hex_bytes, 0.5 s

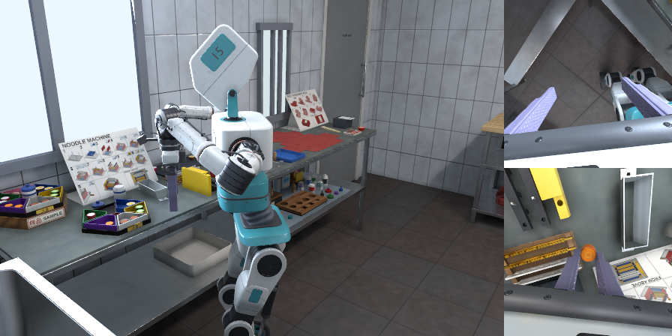R -417 642 1992, -12 99 -5, -88 -13 -45, 29. L -251 520 1228, 0 100 0, -16 0 99, 128. Base. Camera 1626, 0 32 95, 100 0 0

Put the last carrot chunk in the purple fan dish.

C09C7C899783823732C74800800800800800800000800800800
